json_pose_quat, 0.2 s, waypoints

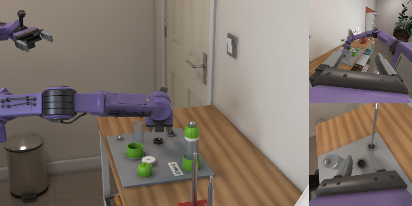R 628 -358 949, 37 62 -69, 86 -52 0, 50. L 338 58 1221, 13 -99 -7, -97 -12 -21, 94. Camera -171 -1675 1630, 48 80 -35, 86 -51 -1
{"right": {"position": [0.628, -0.358, 0.949], "rotation": [0.196, -0.799, -0.452, -0.344], "gripper": 0.050}, "left": {"position": [0.338, 0.058, 1.221], "rotation": [0.392, 0.497, -0.537, 0.557], "gripper": 0.094}}

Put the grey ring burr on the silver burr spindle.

{"right": {"position": [0.623, -0.359, 0.937], "rotation": [0.201, -0.792, -0.462, -0.346]}}
